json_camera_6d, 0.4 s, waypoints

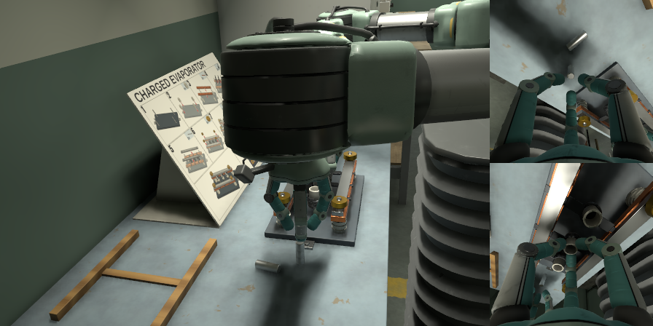R 148 26 858, 0 94 35, 95 11 -30, 17, tips 0 -18 145, 14 7 145, -14 8 146. L 88 100 690, 8 92 39, -82 -16 55, 25, tips 0 21 146, 18 -10 147, -18 -11 146. Base. Camera 1289, -8 -92 -39
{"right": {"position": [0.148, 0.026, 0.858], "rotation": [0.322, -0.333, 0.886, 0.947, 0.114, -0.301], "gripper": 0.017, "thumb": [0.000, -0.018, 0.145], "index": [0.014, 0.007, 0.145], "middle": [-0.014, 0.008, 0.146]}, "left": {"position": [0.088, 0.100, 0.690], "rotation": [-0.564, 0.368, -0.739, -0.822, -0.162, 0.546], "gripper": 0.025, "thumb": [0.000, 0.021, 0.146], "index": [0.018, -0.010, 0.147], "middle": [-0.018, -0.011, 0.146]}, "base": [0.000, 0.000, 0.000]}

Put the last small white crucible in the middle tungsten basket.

{"right": {"position": [0.148, 0.025, 0.858], "rotation": [0.322, -0.333, 0.886, 0.947, 0.114, -0.301], "gripper": 0.003, "thumb": [0.000, -0.016, 0.144], "index": [0.013, 0.006, 0.144], "middle": [-0.013, 0.006, 0.145]}, "left": {"position": [0.087, 0.117, 0.695], "rotation": [-0.557, 0.363, -0.747, -0.827, -0.162, 0.538], "gripper": 0.026, "thumb": [0.000, 0.021, 0.147], "index": [0.018, -0.010, 0.146], "middle": [-0.018, -0.011, 0.147]}, "base": [0.000, 0.000, 0.000]}
